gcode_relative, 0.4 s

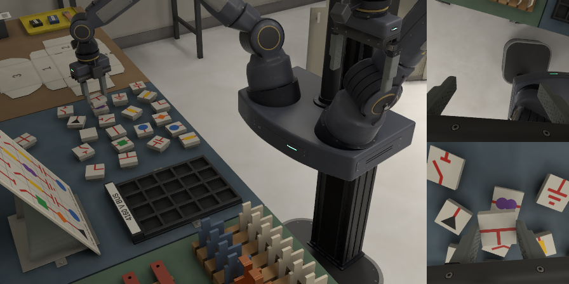R 494 -477 79, 0 1 -100, -100 -7 0, 47. L 282 320 395, 0 0 -100, 0 -100 0, 110. Base. Camera 1011 849 850, -48 -66 -57, -80 60 -4

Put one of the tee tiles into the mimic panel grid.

T1 G91 G1 X30.7 Y113.2 Z0.3 A0.0 B-0.1 C20.1 S36.7
T2 G91 G1 X0.1 Y0.4 Z-0.1
